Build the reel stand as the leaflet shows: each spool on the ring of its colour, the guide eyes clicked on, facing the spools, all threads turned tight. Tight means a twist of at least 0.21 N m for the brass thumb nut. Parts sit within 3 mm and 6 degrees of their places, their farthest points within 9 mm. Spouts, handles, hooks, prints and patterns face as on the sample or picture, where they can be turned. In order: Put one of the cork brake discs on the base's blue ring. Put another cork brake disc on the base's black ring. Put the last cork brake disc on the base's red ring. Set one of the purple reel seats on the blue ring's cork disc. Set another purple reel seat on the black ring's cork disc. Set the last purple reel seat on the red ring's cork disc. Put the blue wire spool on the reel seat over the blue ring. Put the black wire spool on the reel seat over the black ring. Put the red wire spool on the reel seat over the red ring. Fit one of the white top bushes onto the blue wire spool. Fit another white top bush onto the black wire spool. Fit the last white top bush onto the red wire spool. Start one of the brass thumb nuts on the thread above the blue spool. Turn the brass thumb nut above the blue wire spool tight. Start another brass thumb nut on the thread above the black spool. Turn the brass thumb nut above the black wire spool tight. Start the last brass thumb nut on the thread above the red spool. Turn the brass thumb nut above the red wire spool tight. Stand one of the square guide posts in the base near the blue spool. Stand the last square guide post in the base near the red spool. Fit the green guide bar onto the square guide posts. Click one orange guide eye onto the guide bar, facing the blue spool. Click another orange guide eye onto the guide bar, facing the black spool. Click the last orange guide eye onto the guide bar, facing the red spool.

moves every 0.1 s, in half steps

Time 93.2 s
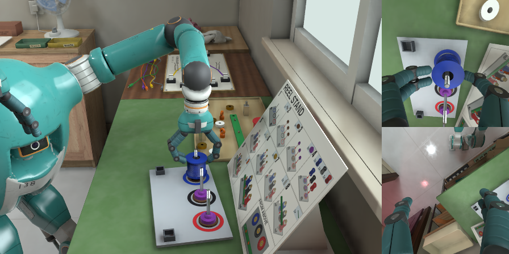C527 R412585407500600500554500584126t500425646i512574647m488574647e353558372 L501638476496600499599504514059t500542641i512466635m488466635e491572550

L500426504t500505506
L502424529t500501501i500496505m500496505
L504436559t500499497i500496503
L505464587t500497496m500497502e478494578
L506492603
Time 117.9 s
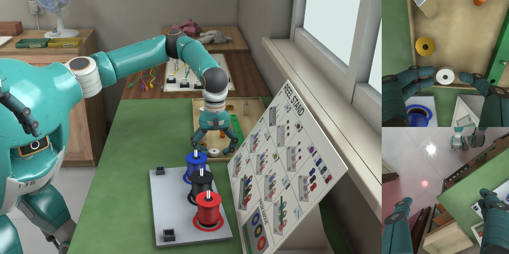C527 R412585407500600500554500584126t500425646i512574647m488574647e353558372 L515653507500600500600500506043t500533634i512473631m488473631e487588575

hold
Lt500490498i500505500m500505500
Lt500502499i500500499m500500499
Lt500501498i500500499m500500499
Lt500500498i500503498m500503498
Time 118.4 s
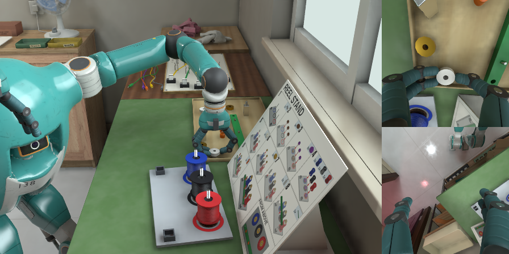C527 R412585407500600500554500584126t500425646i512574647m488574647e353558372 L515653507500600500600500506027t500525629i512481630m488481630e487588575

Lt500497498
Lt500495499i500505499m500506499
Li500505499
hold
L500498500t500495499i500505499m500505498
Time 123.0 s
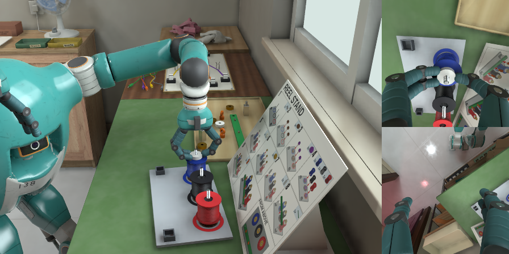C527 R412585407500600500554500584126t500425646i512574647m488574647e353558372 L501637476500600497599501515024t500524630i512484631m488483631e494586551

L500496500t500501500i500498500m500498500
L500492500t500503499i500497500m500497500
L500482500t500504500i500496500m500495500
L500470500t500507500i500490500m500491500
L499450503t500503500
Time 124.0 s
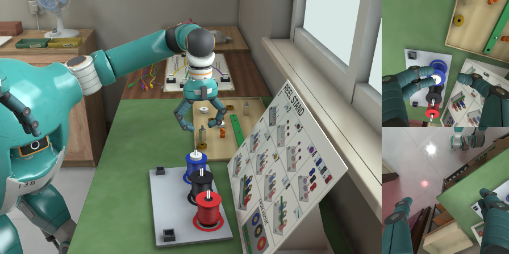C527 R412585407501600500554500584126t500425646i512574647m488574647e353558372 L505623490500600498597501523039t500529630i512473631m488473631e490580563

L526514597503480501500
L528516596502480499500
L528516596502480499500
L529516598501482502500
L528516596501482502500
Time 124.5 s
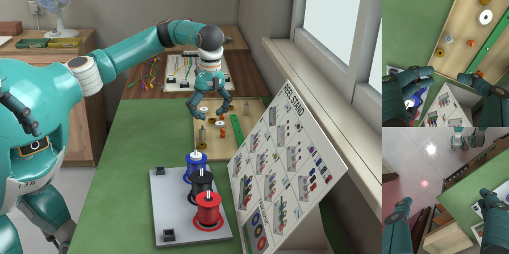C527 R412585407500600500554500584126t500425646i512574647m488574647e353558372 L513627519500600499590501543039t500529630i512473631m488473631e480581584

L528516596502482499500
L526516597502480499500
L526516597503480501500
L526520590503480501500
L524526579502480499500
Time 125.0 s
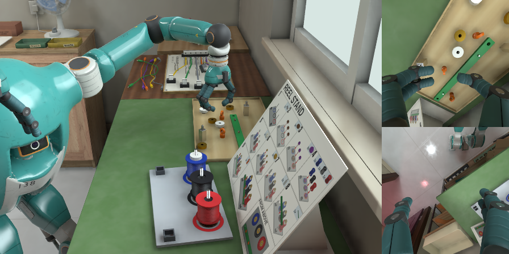C527 R412585407500600500554500584126t500425646i512574647m488574647e353558372 L520633545500600500581500559039t500529630i512473631m488473631e468581597

L518534562502486499500
L512540545
L508534523
L503524508
hold
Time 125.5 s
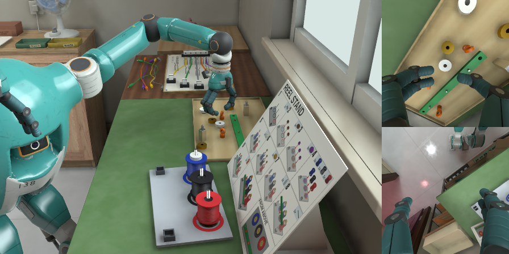C527 R412585407500600500554500584126t500425646i512574647m488574647e353558372 L523640554500600501578500562039t500529630i512473631m488473631e464580600

hold
hold
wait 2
L500518500
L500534500
L500544500
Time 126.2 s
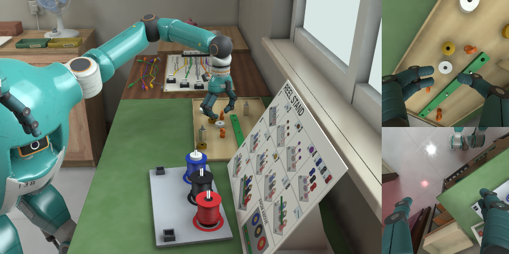C527 R412585407500600500554500584126t500425646i512574647m488574647e353558372 L522644553500600501578499562039t500529630i512473631m488473631e465580600

L500544500
L500538500
L500528500
L499514498
hold
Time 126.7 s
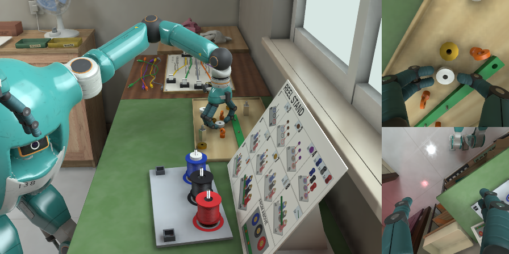C527 R412585407500600500554500584126t500425646i512574647m488574647e353558372 L522653553500600501578499562039t500529630i512473631m488473631e466581599

L500500500
hold
Lt500495500i500504500m500505500
Lt500491500i500508500m500508500
L500502500t500497499i500502499m500502499
Lt500499500i500503500m500503500
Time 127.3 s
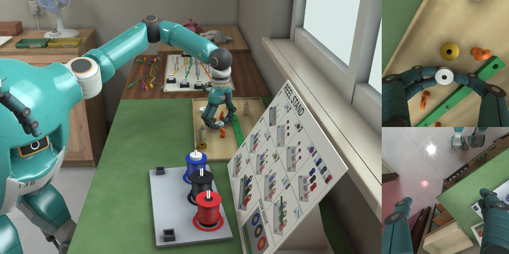C527 R412585407500600500554500584126t500425646i512574647m488574647e353558372 L522653553500600501578499562028t500523629i512478630m488478631e466581599

Lt500499500i500505500m500505500
Li500505500m500505500
Lt500496500i500505500m500505500
Lt500499499i500500499m500500499
Lt500498498i500501499m500502499
Lt500496497i500503498m500503498
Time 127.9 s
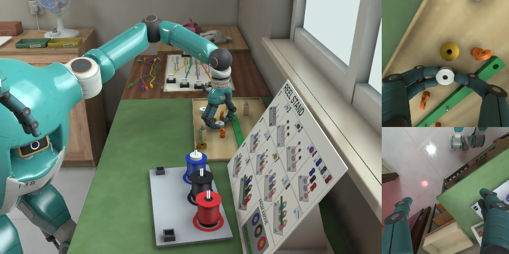C527 R412585407500600500554500584126t500425646i512574647m488574647e353558372 L522653553500600501578499562025t500523630i512480631m488481631e466581599

hold
L500498500t500495498i500505498m500505498
L500486500
L500472500t500495499
L500450500
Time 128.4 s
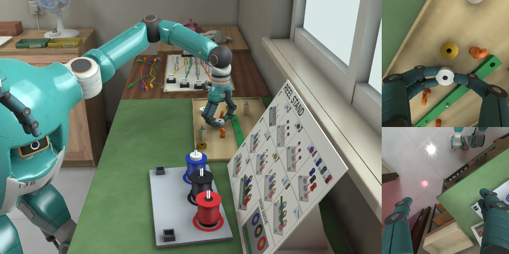C527 R412585407500600500554500584126t500425646i512574647m488574647e353558372 L522650553500600501578499562023t500522629i512481630m488481630e465581600

L499430498e498504504
L499414487
L495410470
L490430443501506502500
L486452414500514500500
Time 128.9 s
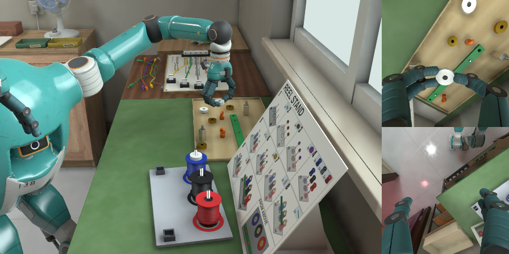C527 R412585407500600500554500584126t500425646i512574647m488574647e353558372 L521629546500600500579499561023t500522629i512481630m488481630e468581597

L482472400500518500500
L480484397500518500500
L481492396501518502500
L481496396501516502500
L483498395498516501500
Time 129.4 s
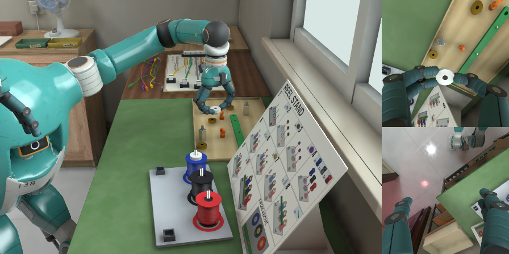C527 R412585407500600500554500584126t500425646i512574647m488574647e353558372 L516625518500600501588499547023t500522629i512481630m488481630e481581582

L481496396497516499500
L481496396500516500500e536496423
L481496396500516500500
L481496396500516500500
L481496396498514501500
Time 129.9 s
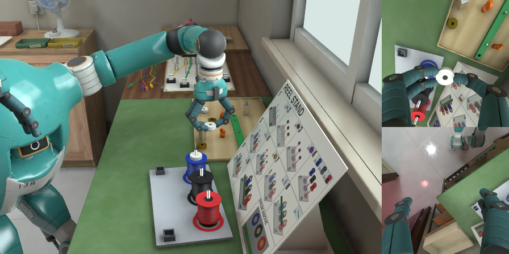C527 R412585407500600500554500584126t500425646i512574647m488574647e353558372 L511624490500600501594500533023t500522629i512481630m488481630e491581559

L481496396497516499500
L481496396499516498500
L483498399500518500500
L484502404500520500500e496496412
L486510421499514498500
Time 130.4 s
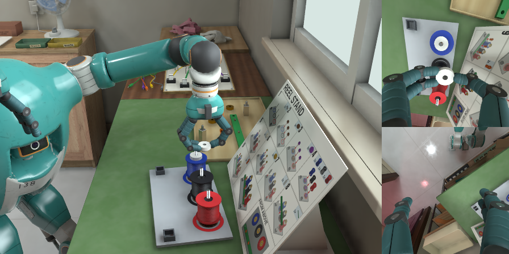C527 R412585407500600500554500584126t500425646i512574647m488574647e353558372 L506624462499600501599500517023t500522629i512481630m488481630e494581533

L488516444
L495520470
L500518493
L501510502
hold
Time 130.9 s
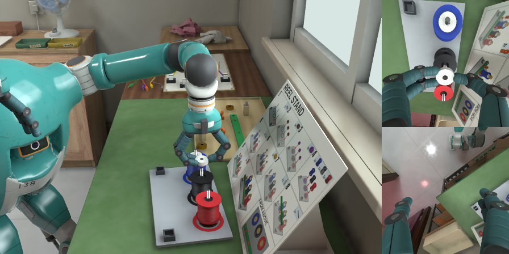C527 R412585407500600500554500584126t500425646i512574647m488574647e353558372 L505628454500600501599500515023t500522629i512481630m488481630e493583526

L500500500
hold
hold
L500504500
L499508498
L500510500
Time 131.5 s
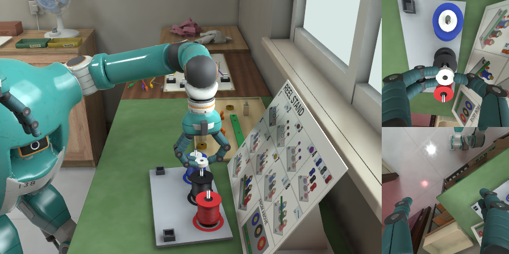C527 R412585407500600500554500584126t500425646i512574647m488574647e353558372 L505629454500600500599500515023t500522629i512481630m488481630e493583526

L500510500
L500510500
L500510500
hold
hold
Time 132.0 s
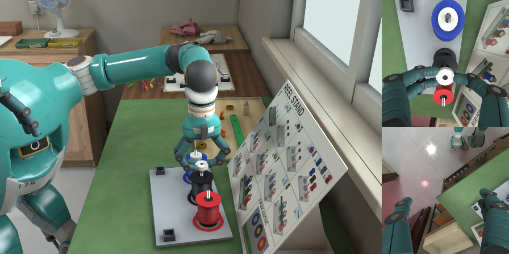C527 R412585407500600500554500584126t500425646i512574647m488574647e353558372 L505631454500600500599500515023t500522629i512481630m488481630e494584526

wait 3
L500508500
L500516500
L500520500
L500520500
L500520500
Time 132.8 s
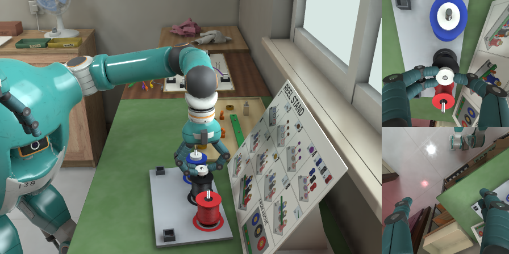C527 R412585407500600500554500584126t500425646i512574647m488574647e353558372 L505635454500600500599500515023t500522629i512481630m488481630e494586527

L500518500499500503500
hold
L500502500500500500500
hold
hold
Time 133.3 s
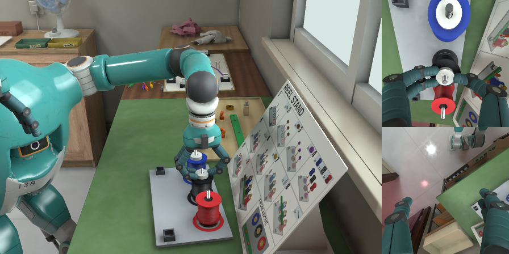C527 R412585407500600500554500584126t500425646i512574647m488574647e353558372 L505637454500600500599500515023t500522629i512481630m488481630e494587527

hold
Lt500497499i500502499m500502499
L500498500t500499500i500501500m500501500
L500494500t500502500i500498500m500498500
L500492500t500503500i500497500m500497500
L500482500t500504500i500496500m500496500
L501468502t500506500i500493500m500493500
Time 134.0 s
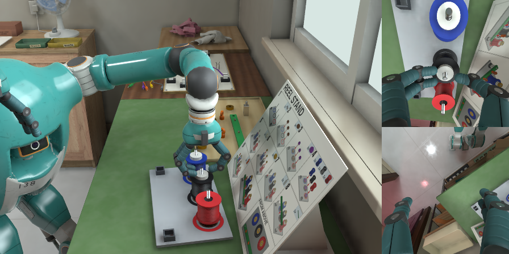C527 R412585407500600500554500584126t500425646i512574647m488574647e353558372 L505634454500600500599500515030t500525630i512478631m488478631e494586527

L500448507t500504500
L499434517500498500500
L500448545500492500500
L502472574500484500500
L506494596500476500500
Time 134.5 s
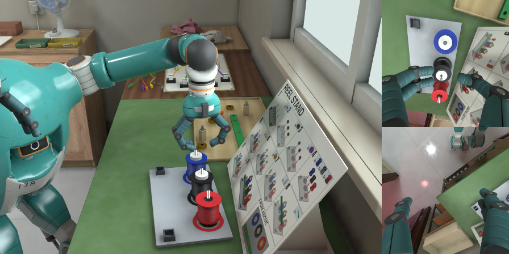C527 R412585407500600500554500584126t500425646i512574647m488574647e353558372 L505622466500600500597500523039t500529630i512473631m488473631e494581535

L505504606501472502500
L504508607501474502500e488496605
L504510607500474500500
L504512607500474500500
L504512607501476502500
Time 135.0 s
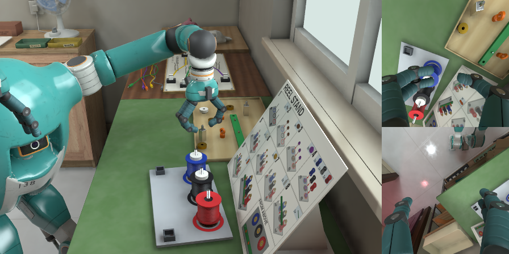C527 R412585407500600500554500584126t500425646i512574647m488574647e353558372 L506625495500600500588500547039t500529630i512473631m488473631e490581564

L505510606501476502500
L505510608501474502500
L505510608503474501500
L505510608502476499500
L505510606500476500500
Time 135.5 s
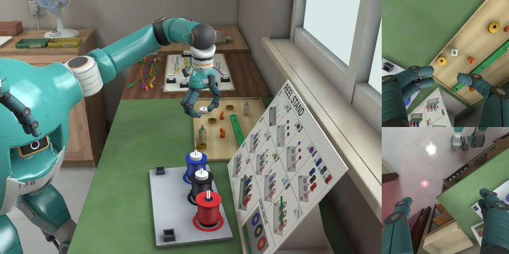C527 R412585407500600500554500584126t500425646i512574647m488574647e353558372 L508627525500600500575500566039t500529630i512473631m488473631e476581589

L504510607500474500500
L504512607501474502500
L506510607501476502500e433498552
L506510607500476500500e435504546
L505510608502474499500
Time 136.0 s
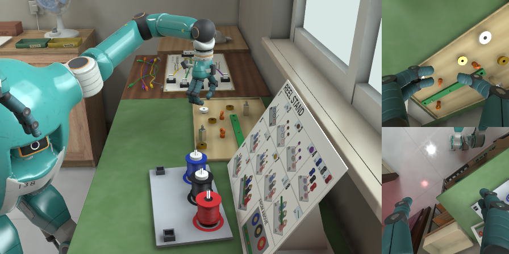C527 R412585407500600500554500584126t500425646i512574647m488574647e353558372 L509630555500600500557500582039t500529630i512473631m488473631e457580605

L504510607502474499500
L505514601500474500500
L505520589500474500500e458502520
L503530576502478499500
L502544556502488499500
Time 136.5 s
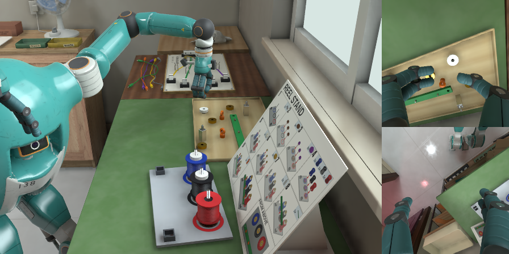C527 R412585407501600500554500584126t500425646i512574647m488574647e353558372 L509636579500600500537500593039t500529630i512473631m488473631e443579612

L502554537
L502544518
L500528504
L500514500
hold
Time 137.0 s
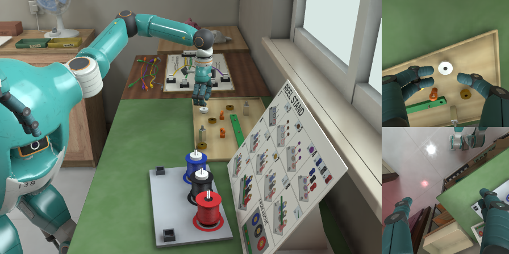C527 R412585407500600500554500584126t500425646i512574647m488574647e353558372 L510645583500600501537499593039t500529630i512473631m488473631e442579612

hold
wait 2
L500518500
L498536501
L498540501e503506501
L500530500e507510500
